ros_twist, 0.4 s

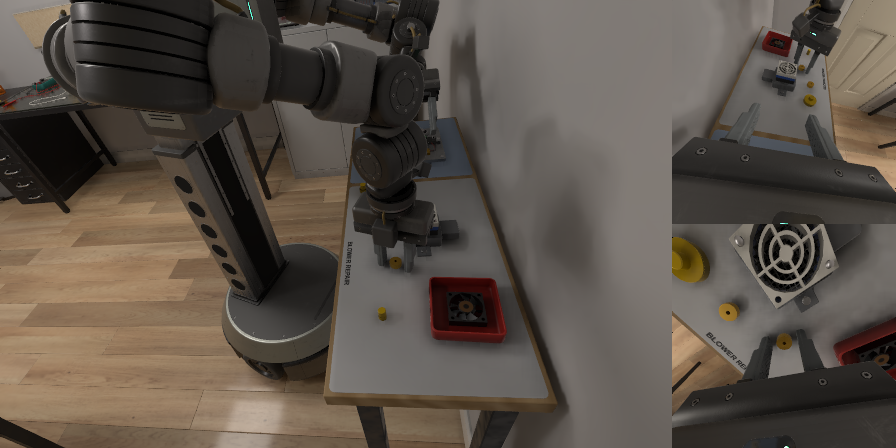R 551 -242 14, 0 0 -100, 100 0 0, 35. L 508 15 115, 30 -79 -53, -94 -35 0, 64. Base. Camera 693 -612 461, -41 63 -66, 89 43 -15

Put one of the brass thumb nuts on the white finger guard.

right_twist: {linear: {x: 0.000, y: 0.000, z: 0.000}, angular: {x: 0.00, y: 0.00, z: 0.00}}
right_gripper: {position: 0.002}
left_twist: {linear: {x: 0.000, y: 0.000, z: 0.000}, angular: {x: 0.00, y: 0.00, z: 0.00}}
left_gripper: {position: 0.064}
cmd_vel: {linear: {x: 0.000, y: 0.000}, angular: {z: 0.000}}
